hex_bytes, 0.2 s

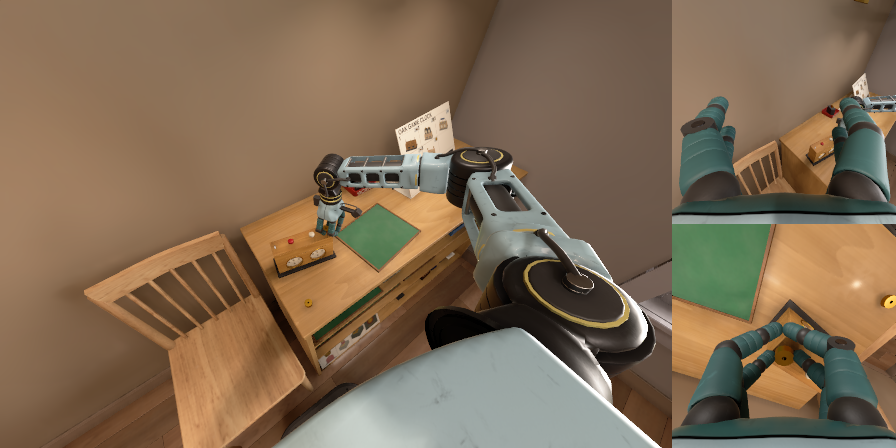R -14 545 458, 0 100 1, -43 0 -90, 0, tips 18 -9 129, 19 7 128, -19 17 131, -19 -18 131. L -375 113 132, 7 14 99, 100 1 -7, 112, tips 19 66 131, 19 -66 131, -19 -66 131, -19 66 131. Base. Head -33 48. Camera 674, 0 75 66, 100 0 0

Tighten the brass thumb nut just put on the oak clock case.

7EF85E7F57F6811D34EEC8008017F78008027FD8008028018007FE800800800800800800800000800800800800800800800800800800800800800800800800800
